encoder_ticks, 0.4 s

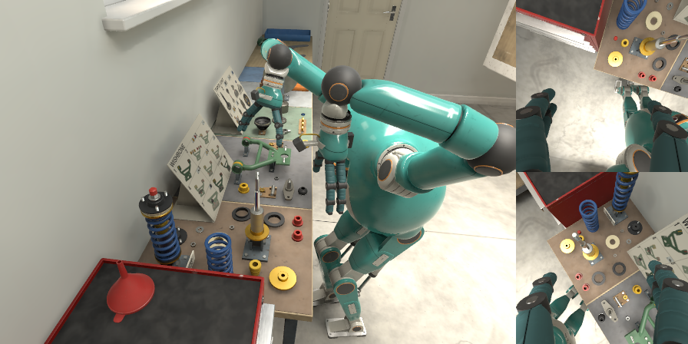R joints 139 51 -71 103 109 -83 132, 438 36 410, 27 26 -93, 71 -71 1, 126, tips 0 -75 146, 12 74 147, -12 74 147. L joints 43 135 6 104 -40 103 -64, 329 362 448, 0 0 -100, 0 -100 0, 126, tips 0 75 145, 12 -74 147, -12 -74 147. Torso joints 417. Base. Camera 548 911 895, -10 -81 -58, -99 12 0
3625,2625,1241,3217,3283,1099,3550,126,0,-75,146,12,74,147,-12,74,147,2537,3589,2115,3226,1591,3220,1323,126,0,75,145,12,-74,147,-12,-74,147,417,0,0,2048

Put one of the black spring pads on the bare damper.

3625,2625,1241,3219,3282,1100,3552,126,0,-75,146,12,74,147,-12,74,147,2537,3590,2115,3226,1591,3221,1323,126,0,75,145,12,-74,147,-12,-74,147,417,48,8,2183
